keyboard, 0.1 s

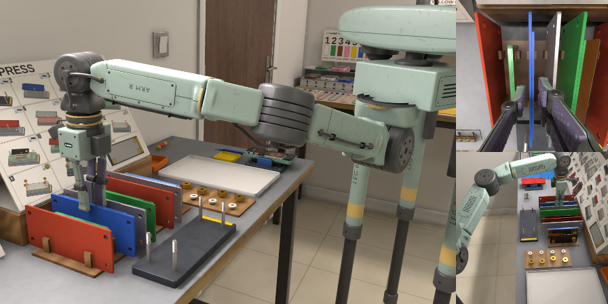R -257 355 773, 0 100 0, 45 0 89, 19. Base. Camera 1306, 1 31 95, 100 -3 0

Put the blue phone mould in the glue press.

> f4
